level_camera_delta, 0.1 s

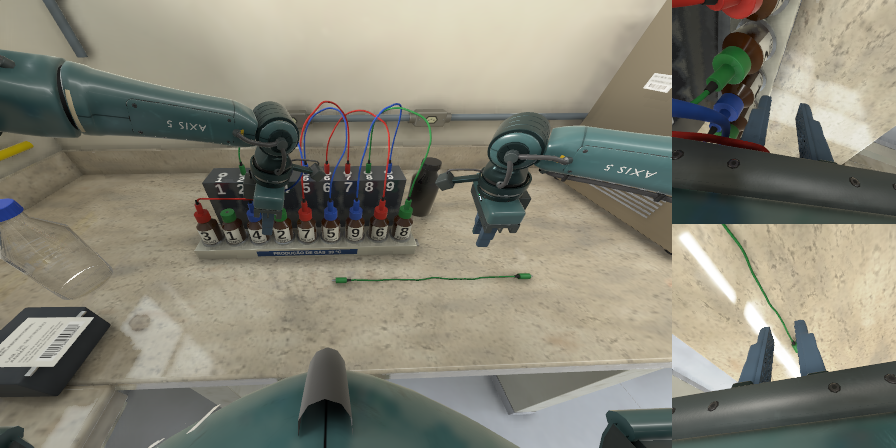R 301 323 333, 22 97 10, 17 -14 98, 23. L -145 316 362, -26 96 9, 13 13 -98, 27. Base. Camera 459, 0 66 75, 100 0 0

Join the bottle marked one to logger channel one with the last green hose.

R501500500500500500500 L489481502508502511499 B500500500
